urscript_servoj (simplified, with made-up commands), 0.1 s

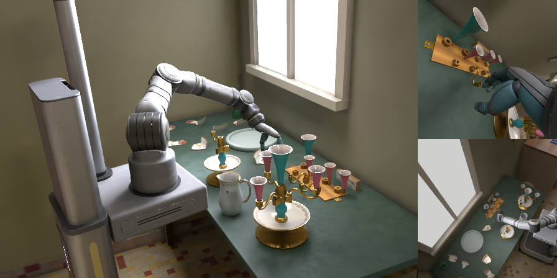R joints -59 69 -55 81 13 52 66, 536 84 118, -20 -18 -96, 62 -78 2, 32, tips 12 17 104, 20 61 105, 5 62 106. Torso joints 565. Base. Camera -305 -1017 761, 44 81 -38, 86 -50 -7
servoj([-1.0319, 1.2076, -0.9686, 1.4072, 0.2253, 0.9073, 1.1483])
rq_move(155)
set_thumb([0.012, 0.017, 0.104])
set_index([0.020, 0.061, 0.105])
set_middle([0.005, 0.062, 0.106])
set_torso([0.565])
set_base([0.000, 0.000, 0.0000])

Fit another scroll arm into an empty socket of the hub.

servoj([-1.0337, 1.2087, -0.9688, 1.4054, 0.2251, 0.9095, 1.1502])
rq_move(153)
set_thumb([0.012, 0.018, 0.104])
set_index([0.019, 0.062, 0.105])
set_middle([0.005, 0.062, 0.105])
set_base([0.015, -0.039, 0.0006])
